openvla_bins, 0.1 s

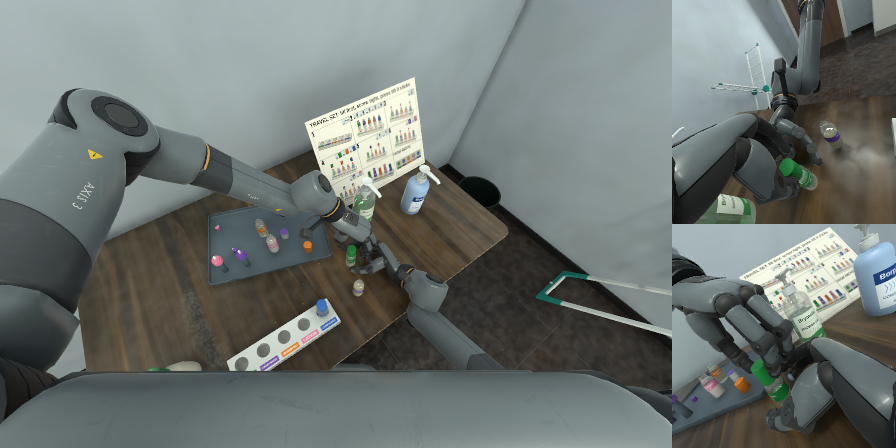R 53 96 758, -91 15 38, 9 -84 54, 55, tips 16 11 123, 27 82 125, 6 82 124, -13 40 66. L 48 67 715, 0 57 82, -98 -16 11, 36, tips 17 -20 124, 26 -73 124, 6 -73 124, -13 -40 67. Base. Head 0 57. Camera 727, 0 -55 -84

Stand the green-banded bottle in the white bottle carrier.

128 128 128 128 128 128 146 128 128 128 128 128 128 128 128 128 128 128 128 127 128 128 128 128 128 97 128 128 128 128 128 128 128 128 128 128 128 128 128 128 128 128 128
